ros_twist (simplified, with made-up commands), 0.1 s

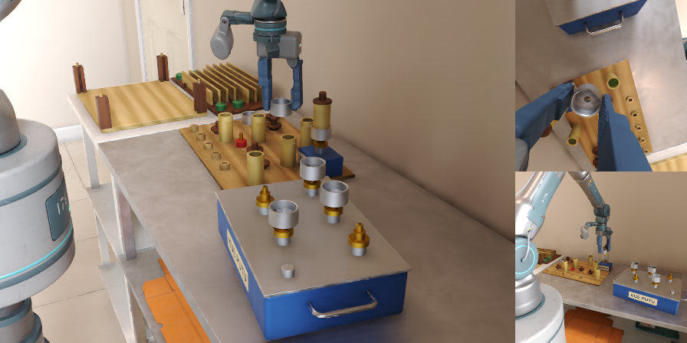R 598 87 191, 1 1 -100, -93 37 0, 45. Base. Camera 456 -1042 572, 9 90 -43, 99 -10 -1

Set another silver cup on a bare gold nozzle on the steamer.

twist: {linear: {x: 0.049, y: -0.287, z: 0.014}, angular: {x: 0.00, y: 0.00, z: -0.05}}
gripper: {position: 0.035}
cmd_vel: {linear: {x: 0.000, y: 0.000}, angular: {z: 0.00}}
